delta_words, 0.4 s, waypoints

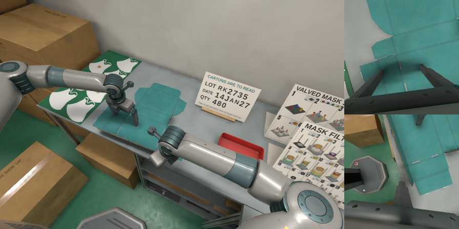R 5 696 263, -11 99 12, 75 1 66, 0. L -200 735 510, 3 100 5, 89 0 -45, 128. Base. Camera 750, 6 80 60, 100 -7 0

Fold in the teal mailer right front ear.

R right 12 down 9 away 86 tipnear 1 cw 18 tipleft 7 open 1 L left 1 down 8 near 2 cw 1 B500500500
